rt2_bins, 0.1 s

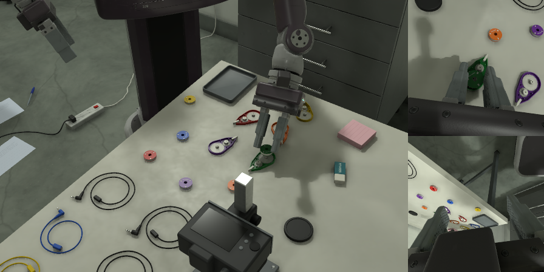R 352 -312 170, 24 37 -90, -97 1 -26, 94. L 662 40 41, 52 -46 -72, -67 -75 0, 27. Camera 1347 -279 777, -70 19 -69, 30 95 -4

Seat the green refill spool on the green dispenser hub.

0 128 128 128 128 128 128 0 128 128 128 128 128 128 255
